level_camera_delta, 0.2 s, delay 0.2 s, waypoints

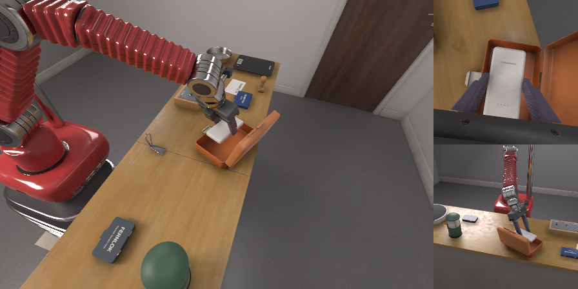R 60 529 539, 27 91 31, 76 0 -65, 67. Camera 1521, 4 76 65, 100 -5 0

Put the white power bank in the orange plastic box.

R506547492500501500489
